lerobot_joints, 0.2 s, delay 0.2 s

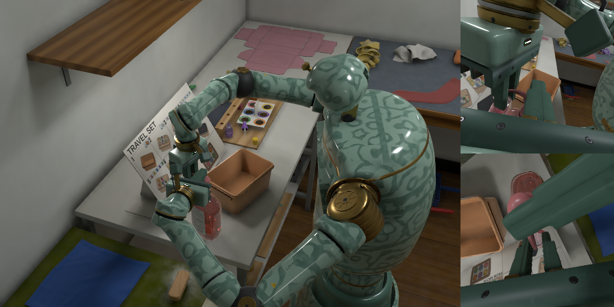R joints 109 7 -85 77 136 -119 144, 526 13 986, -1 1 -100, 54 84 0, 16. L joints 69 40 -52 99 -66 73 96, 484 43 1035, -21 -96 -18, -98 22 1, 0. Torso joints 241. Base. Camera 276 1004 1898, 10 -77 -63, -99 -12 -2
{"right_j1.pos": 108.9, "right_j2.pos": 6.6, "right_j3.pos": -85.5, "right_j4.pos": 77.1, "right_j5.pos": 136.2, "right_j6.pos": -118.9, "right_j7.pos": 143.9, "right_grip.pos": 14, "left_j1.pos": 69.4, "left_j2.pos": 40.5, "left_j3.pos": -52.2, "left_j4.pos": 98.8, "left_j5.pos": -65.6, "left_j6.pos": 72.8, "left_j7.pos": 96.3, "left_grip.pos": 0, "t1.pos": 241.4, "forward.pos": 0.0, "left.pos": 0.0, "turn_left.pos": 0.0}

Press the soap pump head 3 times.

{"right_j1.pos": 108.8, "right_j2.pos": 6.6, "right_j3.pos": -85.4, "right_j4.pos": 76.9, "right_j5.pos": 136.2, "right_j6.pos": -118.9, "right_j7.pos": 143.8, "right_grip.pos": 0, "left_j1.pos": 67.9, "left_j2.pos": 40.4, "left_j3.pos": -52.7, "left_j4.pos": 98.2, "left_j5.pos": -65.7, "left_j6.pos": 72.8, "left_j7.pos": 94.2, "left_grip.pos": 0, "t1.pos": 241.3, "forward.pos": 0.0, "left.pos": 0.2, "turn_left.pos": 0.0}
